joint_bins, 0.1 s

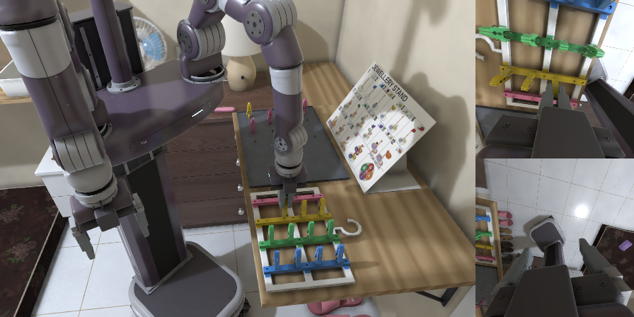R joints 21 24 2 147 2 7 -2, 281 -271 271, 1 0 -100, -34 -94 0, 94. L joints -5 33 59 79 1 9 -39, 382 159 95, 0 0 -100, -68 -73 0, 11. Torso joints 888. Base. Camera 743 -407 802, -53 56 -63, 74 67 -3

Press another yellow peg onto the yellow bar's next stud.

128 128 128 128 128 128 128 255 128 132 128 125 128 127 128 0 128 128 128 128
